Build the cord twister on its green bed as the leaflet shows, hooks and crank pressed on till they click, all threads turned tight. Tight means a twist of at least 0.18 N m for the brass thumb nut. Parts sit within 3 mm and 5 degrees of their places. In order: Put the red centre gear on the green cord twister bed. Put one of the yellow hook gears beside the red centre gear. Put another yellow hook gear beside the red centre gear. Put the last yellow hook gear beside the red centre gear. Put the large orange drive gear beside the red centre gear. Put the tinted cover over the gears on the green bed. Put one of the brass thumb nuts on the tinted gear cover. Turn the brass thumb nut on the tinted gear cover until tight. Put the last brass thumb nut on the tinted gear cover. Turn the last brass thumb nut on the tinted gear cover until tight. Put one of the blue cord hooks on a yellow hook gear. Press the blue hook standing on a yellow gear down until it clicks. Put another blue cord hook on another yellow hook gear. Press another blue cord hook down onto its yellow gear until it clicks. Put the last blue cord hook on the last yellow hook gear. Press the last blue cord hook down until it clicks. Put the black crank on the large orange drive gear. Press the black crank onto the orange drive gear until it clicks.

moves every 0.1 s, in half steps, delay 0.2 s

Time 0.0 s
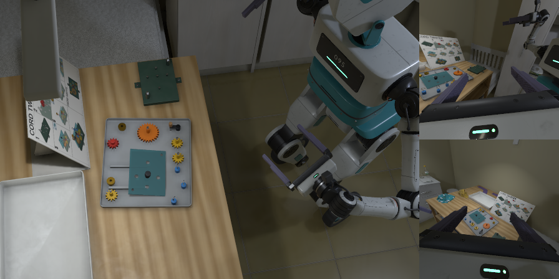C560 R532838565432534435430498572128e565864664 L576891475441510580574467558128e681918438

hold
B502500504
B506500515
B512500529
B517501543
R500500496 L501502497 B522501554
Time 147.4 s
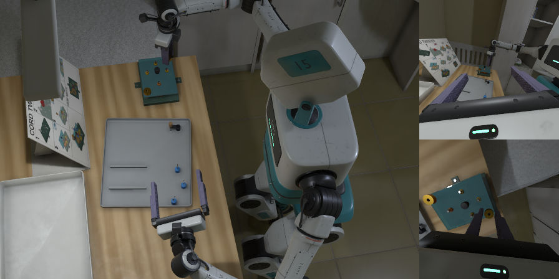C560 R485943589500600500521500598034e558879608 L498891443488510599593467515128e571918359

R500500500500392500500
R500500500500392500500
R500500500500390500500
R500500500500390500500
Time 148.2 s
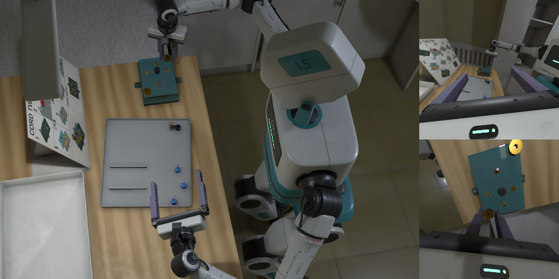C560 R485943589500600500401500511034e558880608 L498891443488510599593467515128e571918359

R500500500500392500500
R500500500500392500500
R500500500502390499500
R500500500502396499495e501490502
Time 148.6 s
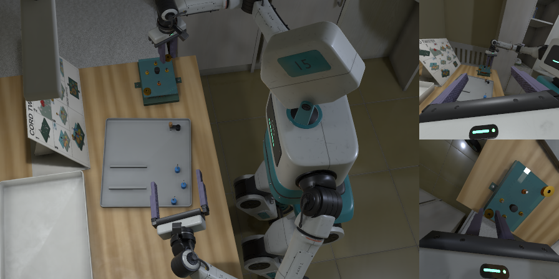C560 R485943589500600500425499434034e558880608 L498891443488510599593467515128e571918359

R500500500500430500500
R500500500500468500500
R501500502500488500500
R500500500500498500495
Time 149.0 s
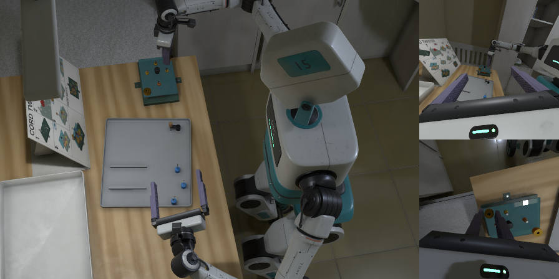C560 R485943589500600500487500401034e558878608 L498891443488510599593467515128e571918359

R500500500
R500500500500500500500
R500500500500500500495
hold
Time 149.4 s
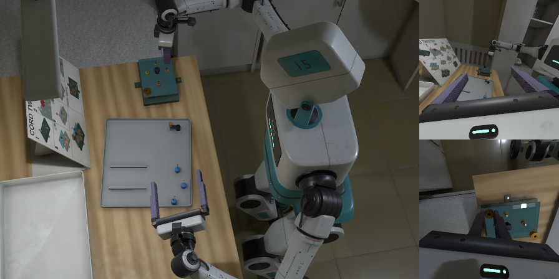C560 R486943589500600500492500400027e558879608 L498891443488510599593467515128e571918359

hold
R500500500500546500500
R500500500500592500500
R500500500500606500500
R500500500500606500500
R500500500500606500500
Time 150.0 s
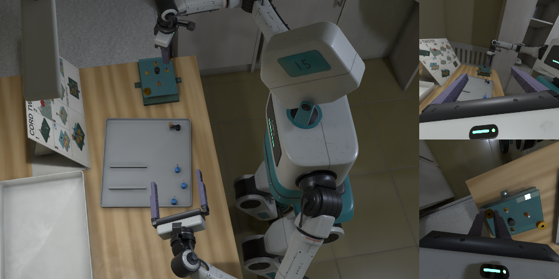C560 R486943589500600500458500409027e558879608 L498891443488510599593467515128e571918359

R500500500500606500500
R500500500500608500500
R500500500500608500500
R500500500500606500500
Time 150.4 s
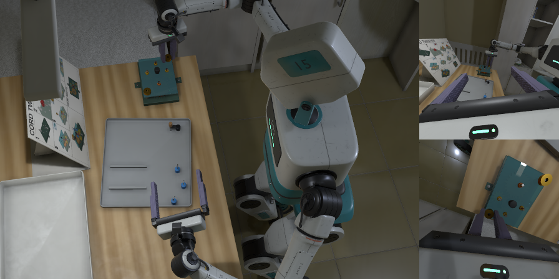C560 R486943589500600500405500468027e558879608 L498891443488510599593467515128e571918359

R500500500500606500500
R500500500500608500500
R501500502500608500500
R500500500500606500500
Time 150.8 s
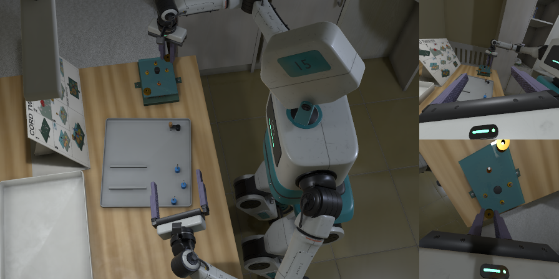C560 R485943589500600500412500547027e558880608 L498891443488510599593467515128e571918359

R500500500500606500500
R500500500500608500500
R500500500500608500500
R500500500500606500500
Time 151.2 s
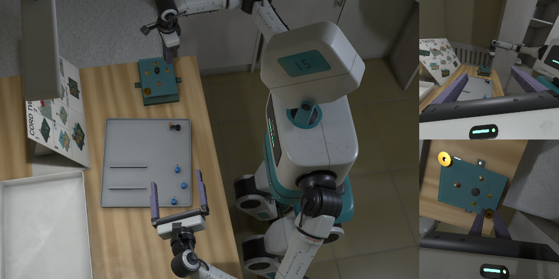C560 R486943589500600500474500597025e558880608 L498891443488510599593467515128e571918359

R500500500500600500495
R500500500500562500500
R500500500500522500500
hold
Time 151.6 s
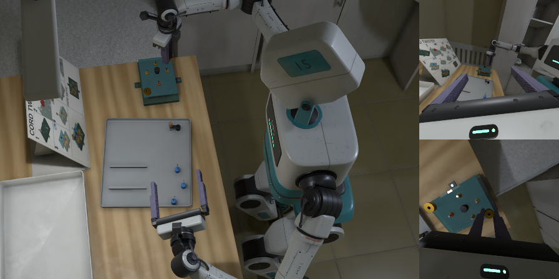C560 R486943589500600500551500586025e558880608 L498891443488510599593467515128e571918359

hold
hold
hold
R500500500500502500513
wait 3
